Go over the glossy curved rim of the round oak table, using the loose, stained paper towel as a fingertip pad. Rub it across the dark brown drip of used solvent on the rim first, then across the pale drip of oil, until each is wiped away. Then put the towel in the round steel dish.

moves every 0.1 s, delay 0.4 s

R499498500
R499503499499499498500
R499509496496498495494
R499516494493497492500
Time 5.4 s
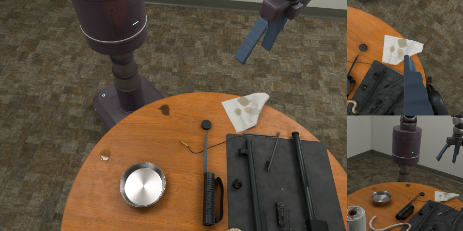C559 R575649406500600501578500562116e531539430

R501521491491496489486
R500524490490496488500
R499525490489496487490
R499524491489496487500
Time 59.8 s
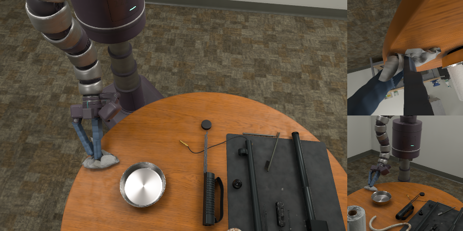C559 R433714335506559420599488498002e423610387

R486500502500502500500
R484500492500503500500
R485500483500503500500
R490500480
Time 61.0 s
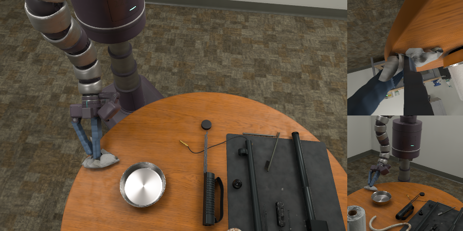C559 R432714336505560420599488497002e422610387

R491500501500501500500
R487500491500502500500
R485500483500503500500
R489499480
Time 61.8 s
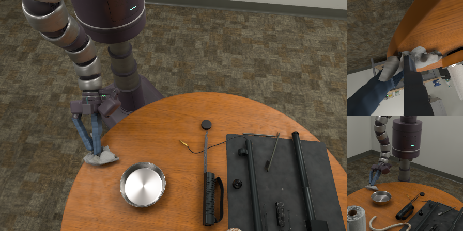C559 R430714338505560420599487496002e420610389

R514499518500497500500
R509500521
R501500520501499500500
R492500512501501500500
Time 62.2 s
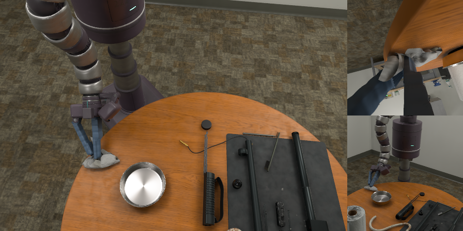C559 R432714336505560420599488497002e423610387

R484500504500503500500
R485500500500503500500
hold
hold
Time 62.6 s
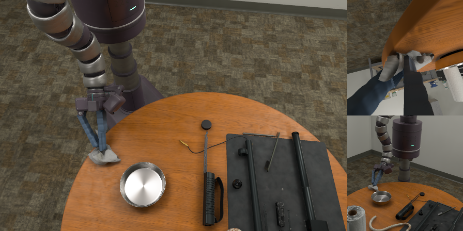C559 R435714343506560420599488499002e423611390

hold
hold
R495500495500501500500
R490500487500502500500
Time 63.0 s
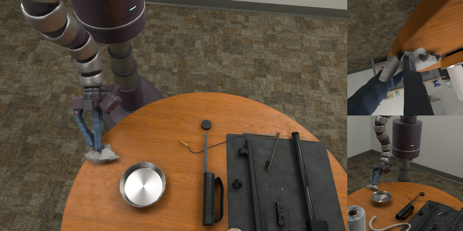C559 R431714343505560420599487496002e419611390

R491500481499502501500
R498499480499500501500
R508499486
R516499495500498500500
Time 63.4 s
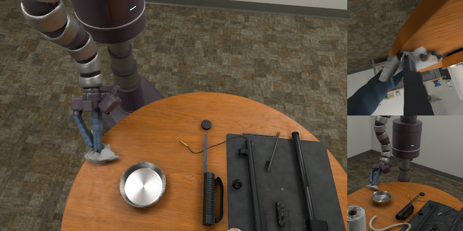C559 R430714342504560420599487496002e419611390

R518499507500497500500
R516499516500496500500
R509499521
R500500522501500499500
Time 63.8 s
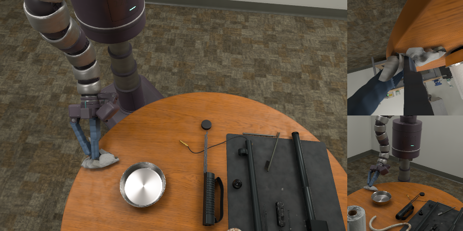C559 R431714334504559420599488496002e421610387

R491500516501502499500
R484500506500503500500
R483500495500503500500
R484500485500503501500
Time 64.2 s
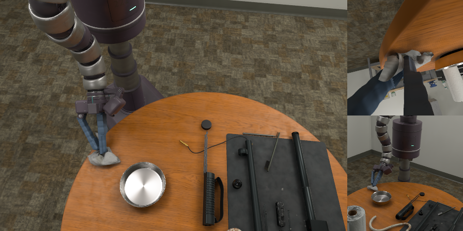C559 R436714341507560420599488500002e424610388

R489500480499502501500
R497499481
R505499488500500500500
R511499497500498500500
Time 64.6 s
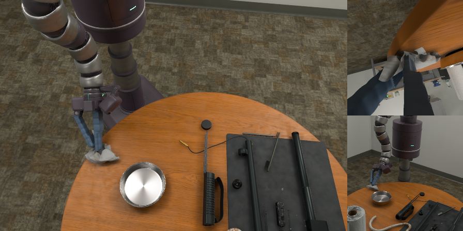C559 R431714341505560420599487496002e419611390

R513499509
R512499518500498500500
R509500521501498500500
R504500520
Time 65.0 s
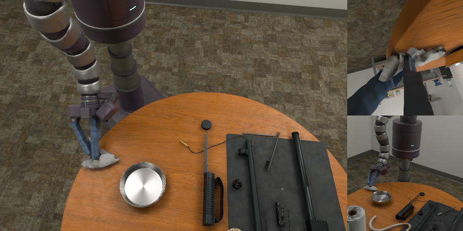C559 R431714335504560420599487496002e421610387

R497500513
R491500503500501500500
R487500493500502500500
R485500484500503500500
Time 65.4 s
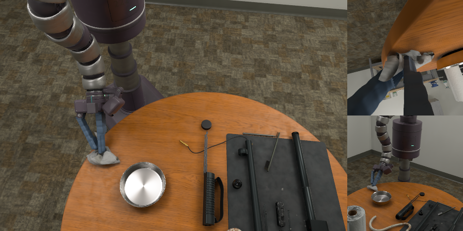C559 R435714341506560420599488499002e423610389

R488500480499503501500
R494499483
R501499490
R507499499500499500500
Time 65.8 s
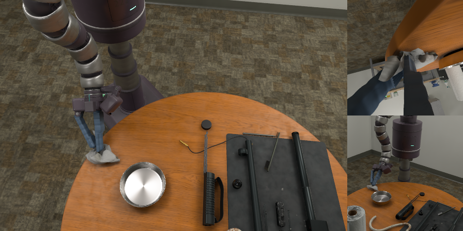C559 R432714341506560420599487498002e420611390

R511499509500498500500
R513499518500497500500
R510499521501498500500
R504500520
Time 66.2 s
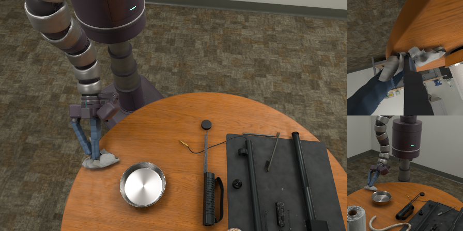C559 R431714335504559420599488496002e422610387

R496500512
R488500504500502499500
R484500495500503500500
R482500486500504501500
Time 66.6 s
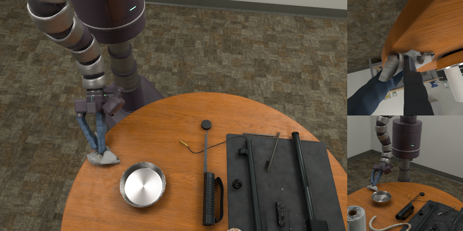C559 R435714341506560420599488499002e423610389

R488500481
R497499481499501500500
R507499487499499500500
R515499496500497501500
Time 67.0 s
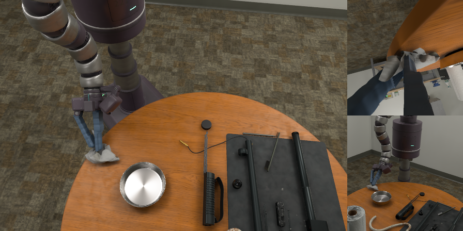C559 R431714341505560420599487497002e419611390

R518499506500497501500
R515499516500497500500
R509499521501498499500
R500500522501500499500
